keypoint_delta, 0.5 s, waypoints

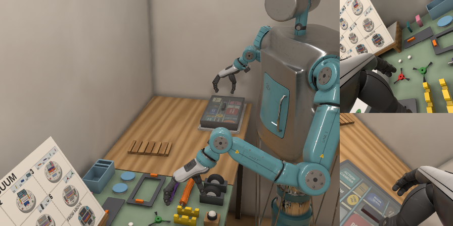R 249 739 1804, -4 100 2, -96 -4 29, 60, tips 15 9 124, 24 85 125, 7 84 125. L 26 761 992, 0 100 0, 98 0 21, 96, tips 15 12 123, 21 -106 124, 4 -106 125. Base. Camera 1668, -1 43 90, 100 3 0

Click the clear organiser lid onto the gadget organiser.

R499447500507501499497502500t500500500i500501500m500500500 L500501500 B500501500
